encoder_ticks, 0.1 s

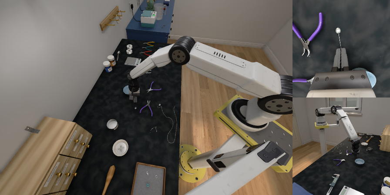R joints -25 78 62 20 52 42, 563 269 776, -27 17 -95, 51 86 1, 1. Camera 169 440 1435, 47 -31 -83, -56 -83 0
1762,2932,2757,2273,2642,2523,1

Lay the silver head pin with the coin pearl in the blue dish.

1760,2930,2762,2274,2639,2523,0
